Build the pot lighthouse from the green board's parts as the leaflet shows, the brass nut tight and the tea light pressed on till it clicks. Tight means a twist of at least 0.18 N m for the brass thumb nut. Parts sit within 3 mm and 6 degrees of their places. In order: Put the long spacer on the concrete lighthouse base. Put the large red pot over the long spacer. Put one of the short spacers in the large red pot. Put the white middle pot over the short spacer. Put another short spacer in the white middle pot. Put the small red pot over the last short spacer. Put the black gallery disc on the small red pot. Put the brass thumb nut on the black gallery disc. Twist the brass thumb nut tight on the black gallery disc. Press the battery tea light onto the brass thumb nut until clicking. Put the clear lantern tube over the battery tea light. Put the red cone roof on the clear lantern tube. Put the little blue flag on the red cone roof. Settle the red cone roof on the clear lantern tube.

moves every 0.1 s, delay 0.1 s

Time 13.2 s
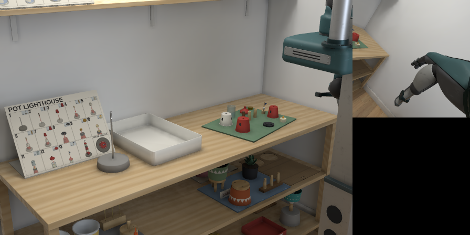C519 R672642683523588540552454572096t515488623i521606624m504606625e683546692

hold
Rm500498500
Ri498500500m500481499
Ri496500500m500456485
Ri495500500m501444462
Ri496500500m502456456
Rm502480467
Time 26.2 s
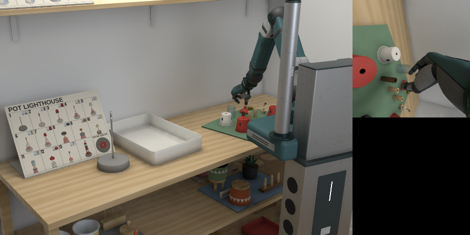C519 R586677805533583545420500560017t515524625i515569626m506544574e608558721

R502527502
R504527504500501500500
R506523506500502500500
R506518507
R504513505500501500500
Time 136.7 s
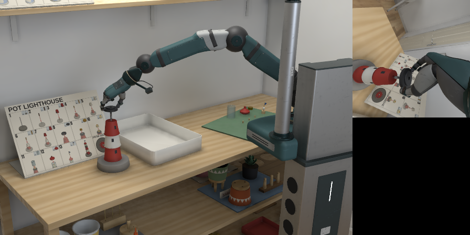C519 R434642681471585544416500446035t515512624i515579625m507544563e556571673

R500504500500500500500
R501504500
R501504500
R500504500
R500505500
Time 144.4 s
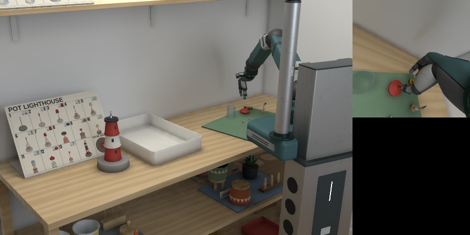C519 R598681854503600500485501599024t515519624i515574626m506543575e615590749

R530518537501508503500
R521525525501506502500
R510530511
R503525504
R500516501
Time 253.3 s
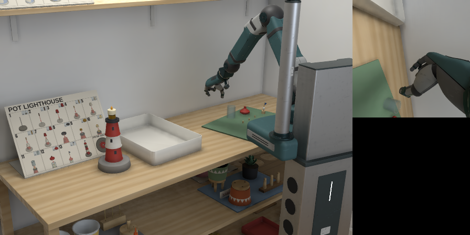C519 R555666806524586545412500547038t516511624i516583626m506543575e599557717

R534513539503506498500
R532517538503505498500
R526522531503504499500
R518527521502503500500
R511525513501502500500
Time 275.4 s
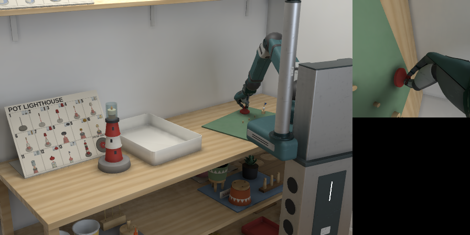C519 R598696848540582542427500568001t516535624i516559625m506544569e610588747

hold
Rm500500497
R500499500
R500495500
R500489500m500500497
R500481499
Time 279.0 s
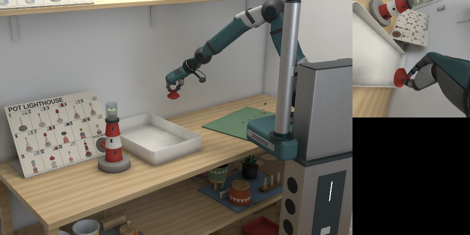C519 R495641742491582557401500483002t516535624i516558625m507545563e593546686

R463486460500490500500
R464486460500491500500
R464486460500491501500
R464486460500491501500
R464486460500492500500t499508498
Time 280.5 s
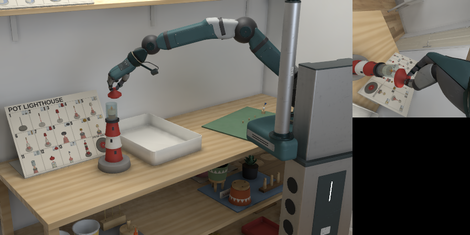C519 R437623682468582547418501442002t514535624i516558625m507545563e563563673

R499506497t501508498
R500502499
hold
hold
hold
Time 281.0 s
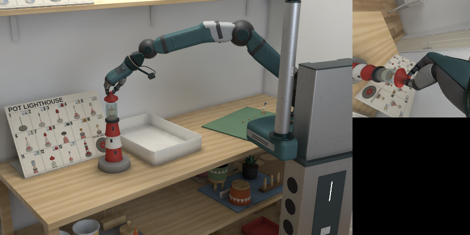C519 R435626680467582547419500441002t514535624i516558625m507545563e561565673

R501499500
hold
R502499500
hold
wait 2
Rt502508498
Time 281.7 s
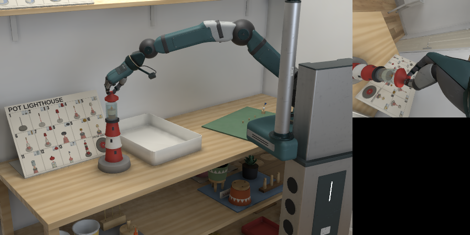C519 R436625680466582547419500441002t514535624i516558625m507545563e562565673

R500501500499501500500
R500502500499501501500
R500503500
R500503500499501501500
R500503500499501501500
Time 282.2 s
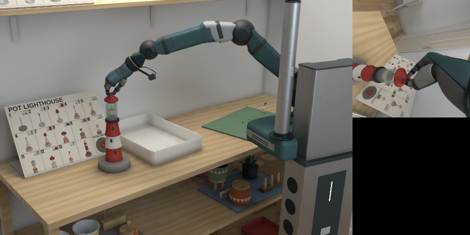C519 R435626680466582546418498443002t516535624i516558625m507545563e562565673

R500503500
R500504500500500501500
R500505500
R500504500
R500503500
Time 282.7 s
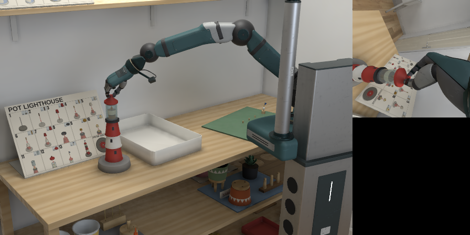C519 R435629680465582546418497443002t516535624i516558625m507545563e562565673

R500502500
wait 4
R500501500
hold
R500501500
hold
hold
R501501500
Rt500506498i501494498
R501501500t500502499i500498499
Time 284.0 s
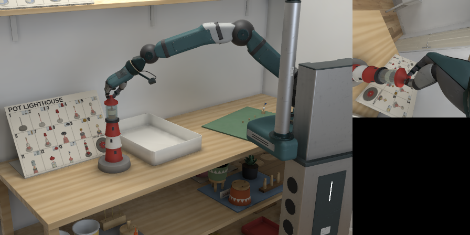C519 R435630680465582546418497443002t515536624i516560625m507545563e562565673

Rt500499500i500501500
Rt501496500i500503500
Rt501494500i500504500
Rt501493500i500506500m500499505
Rt500495500m500499504
Ri500502500m500499508
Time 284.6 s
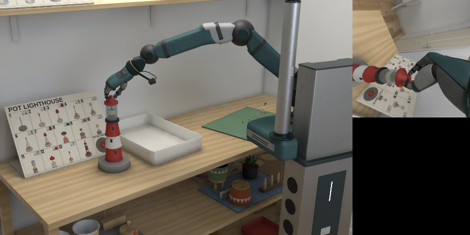C519 R436630680465582546418497443012t516528624i516566625m507544566e562565673

Rm500500505
hold
Rm500500502
Rm500500502
hold
R501499500m499500502
R504495496m499500502
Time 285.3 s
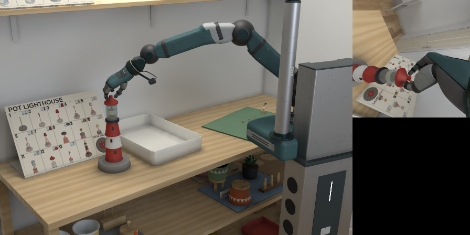C519 R436630680465582546418497443012t515527624i516566625m507544572e562565673

R508491490500499500500
R513486483500497500500m500500501
R519481479500497500500
R529484483500497500500
R537490492
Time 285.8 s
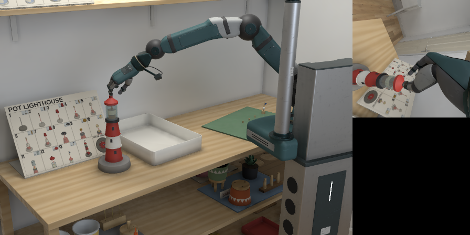C519 R445622671463582544421497439012t515527624i516566625m506543574e571557670

R539500512500502499500
R537509529500505499500
R534514538500507499500
R534514540500507499500
R534514540500508499500
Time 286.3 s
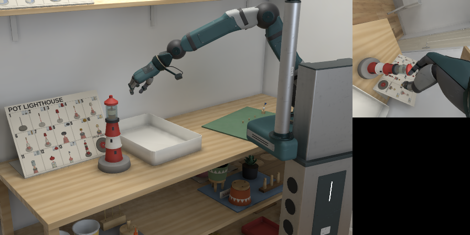C519 R465626685467582547416497446012t515527624i516566625m506543574e586548673

R533514541500508499500
R533514542500508499500
R533514542500509499500
R533514541500509499500
R533514541501509499500
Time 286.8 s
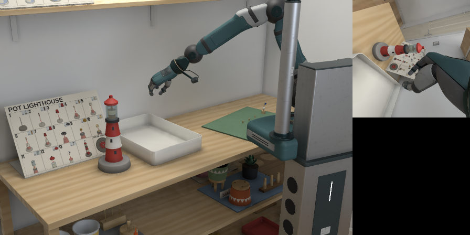C519 R481633704474582551409497458012t515527624i516566625m506543574e594545676

R533514542501509499500
R534514542500510500500
R534514542500511500500
R534513543500511499500
R533513543501511499500
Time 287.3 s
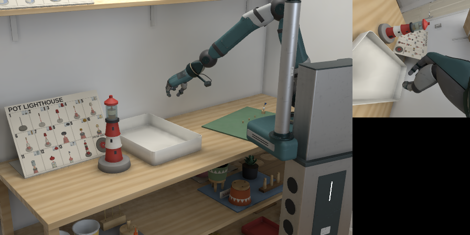C519 R502642728486582555402498478012t515527624i516566625m506543574e601543681

R533514542501511499500
R534515542501511499500
R535514542501511500500
R534514542500512500500
R534514543500512499500
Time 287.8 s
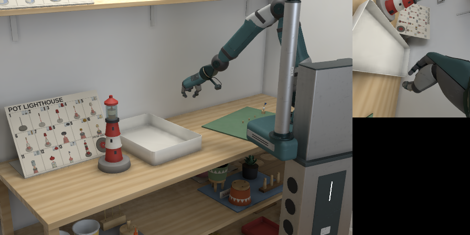C519 R519649747496582557400498496012t515527624i516566625m506543574e602543685

R534514543501511499500
R535514542501511499500
R535513542500512500500
R535514543500512500500
R534514543501511499500
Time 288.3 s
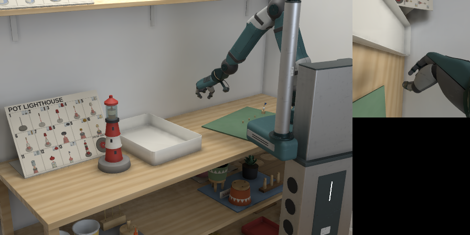C519 R539658770510582556402499520012t515527624i516566625m506543574e601546695

R535514543501511499500
R535514542500511500500
R535514542500511500500
R535514542500510499500
R535514542501510499500
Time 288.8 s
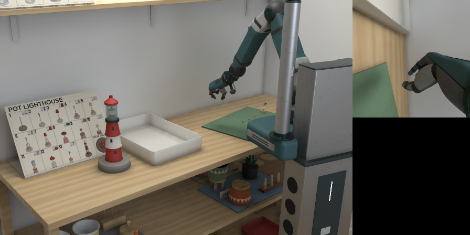C519 R557665792522582552408500539012t515527624i516566625m506543574e601551708

R535514542501510500500
R535513542500510500500
R534513542500509500500
R534514542501509500500
R535514541501508500500
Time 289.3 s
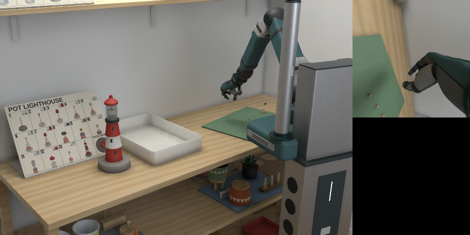C519 R576673814531582548417500555012t515527624i516566625m506543574e604559723

R535514541500508499500
R534514541500508499500
R534515541500507500500
R534515539501507500500
R534517536501507500500
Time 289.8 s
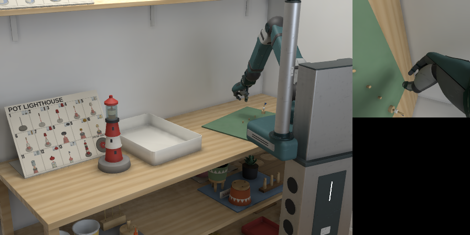C519 R595681835538582542426500567012t515527624i516566625m506543574e610571736

R531519527501506500500
R526519517500504500500
R519515510500503500500
R512510505501502500500
R507505502
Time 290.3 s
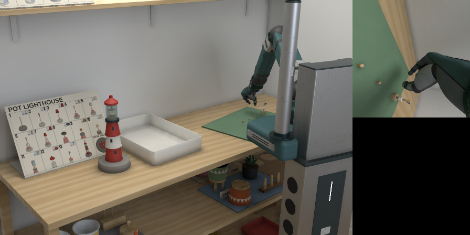C519 R608690843542582539431500573012t515527624i516566625m506543574e615581743

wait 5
R499500500
hold
hold
hold
R506503500500501500500
R512507500500502500500
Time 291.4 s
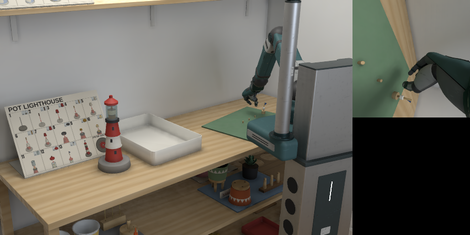C519 R608690844542582539431500573012t515527624i516566625m506543574e615581744

R517510501500503500500
R521512501500503500500
R521510502500503500500
R518508504500503500500
R515505507500503500500
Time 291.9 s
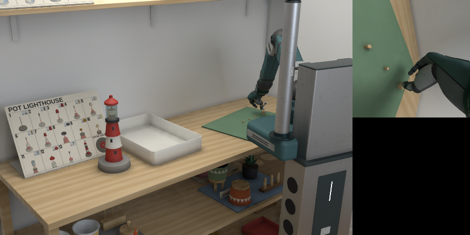C519 R618695844544582537436500576012t515527624i516566625m506543574e619585746

R513503508500502500500
R510502507500502500500
R508502506
R505500504
hold
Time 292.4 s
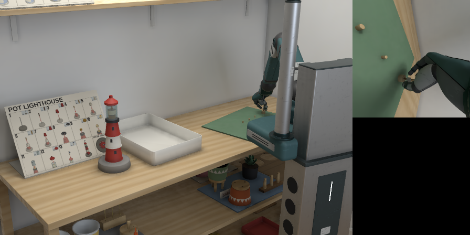C519 R624697848545582535438500579012t515527624i516566625m506543574e621588748

hold
Rt500504500i500496500
hold
Ri500496500
Rt500503500i500495500
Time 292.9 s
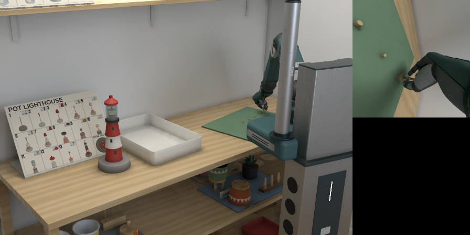C519 R624697848545582535438500579007t516531624i516563625m506543574e622588748

Rt500503500
Ri500495500
Rt499503500i500495500
Rt499503500i500495500
Rt500501500i501498499
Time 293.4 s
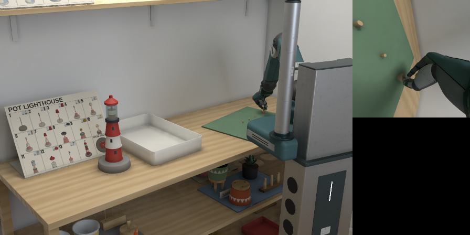C519 R624697848545582535438500579002t515534624i516558626m506543574e622588748

Rt501505499i501494498m500500499
Rt501509497i502491496m500500497
Rt501510497i501490497
Ri501491497m500500497
R501500500t501505499i501494499m500500497
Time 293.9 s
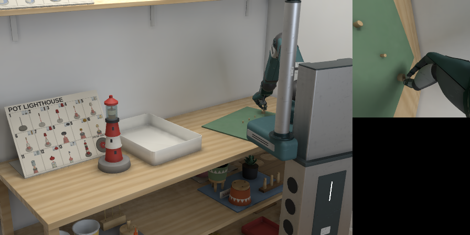C519 R624697848545582535438500579001t515535624i516557625m506544571e622588748

Ri501495499m500500497
Rt500504499m500500497
Rt500505499i501494498m500500497
Rt500504499i501495498
Rt500505499i500494498
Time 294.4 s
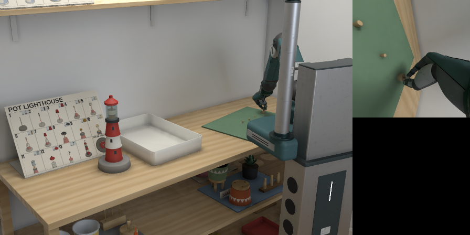C519 R624697848545582535438500579001t516534624i516557626m506544567e622588748

R500498500t501507498i501493498
R500493500t500505498i500495498
R500485500
R500478500
R496473496
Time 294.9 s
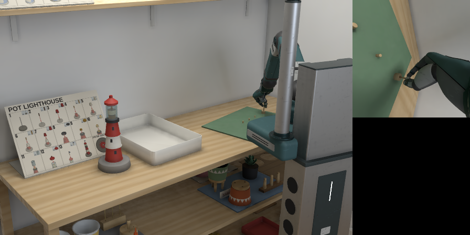C519 R624691848545582535438500579001t515534624i516557625m506544566e622584746

R489466490500498500500
R479468481500496500500
R470476472500495500500
R464483467499493500500t501507498i501494498
R462485465499493500500t501508498i501493498m500501499
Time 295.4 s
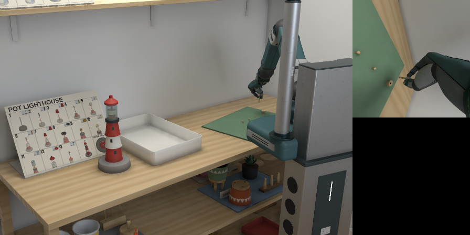C519 R611677836542582539432500573001t515534624i516557625m506544566e617569735

R462485464500493500500t501509498i501492498m500501498
R461486464500492500500t502510497i502491497m500501497
R461486465499492500500i502489496
R461486465499492500500
R460486465499491500500t501510497m500500499
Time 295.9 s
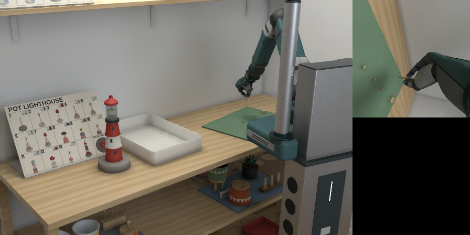C519 R590669817536582545422500562001t516534624i516556625m506545563e610557722

R460486465500491500500i501491497
R460486465500490500500
R460485464499490500500
R460485464499490500500
R460486464500490500500
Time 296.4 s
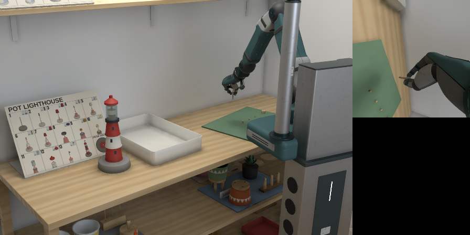C519 R569660799527582551412500547001t515535624i516556625m506545563e606549708

R460486464500489500500
R459486464499489500500
R459486464499489500500
R459486464500489501500
R460485463500489501500
